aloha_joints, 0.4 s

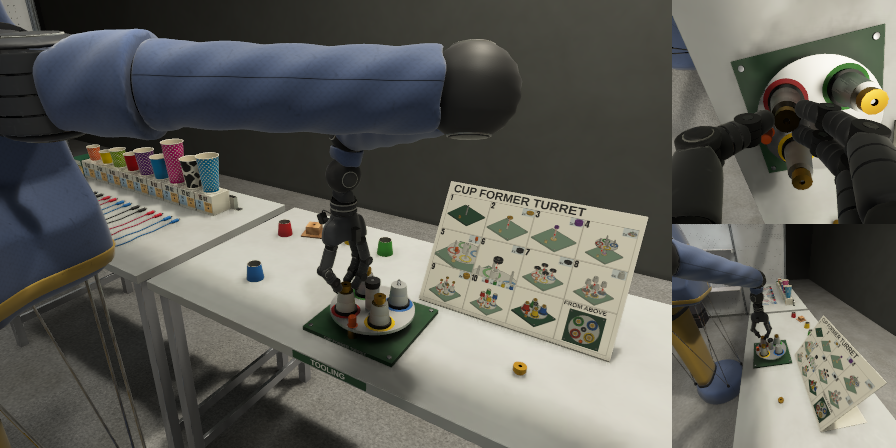R joints 92 64 -113 123 -72 -11 163, 569 -392 124, 0 0 -100, 96 -28 0, 20, tips 0 -22 176, 15 21 178, -15 20 178. Torso joints 840. Base. Camera -248 -944 710, 75 53 -40, 57 -82 -2
[1.608, 1.120, -1.964, 2.142, -1.260, -0.185, 2.849, 0.13, 0.000, -0.022, 0.176, 0.015, 0.021, 0.178, -0.015, 0.020, 0.178, 0.840, 0.000, 0.000, 0.000]

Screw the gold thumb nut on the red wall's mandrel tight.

[1.629, 1.124, -1.984, 2.144, -1.252, -0.178, 2.199, 0.20, 0.000, -0.027, 0.176, 0.015, 0.026, 0.178, -0.015, 0.026, 0.178, 0.839, 0.000, 0.000, 0.000]
